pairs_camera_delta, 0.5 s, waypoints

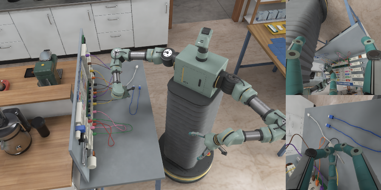R -134 -19 1835, 16 -1 99, -16 99 4, 6, tips 0 -5 142, 13 4 145, -14 4 145. L 330 282 1352, -38 32 87, -21 88 -42, 142, tips 0 82 147, 71 -41 147, -71 -41 147. Base. Camera 1491, -4 -67 -74

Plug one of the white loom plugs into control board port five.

R: position x=-69 y=+39 z=-14 rotation rx=+0.8 ry=-24.2 rz=-26.9 grip=+12 thumb thumb_x=+0 thumb_y=+1 thumb_z=+0 index index_x=-37 index_y=-7 index_z=-29 middle middle_x=+37 middle_y=-7 middle_z=-29 | L: position x=+0 y=+0 z=+0 | base forward=+0 left=+0 turn_left=+0.0
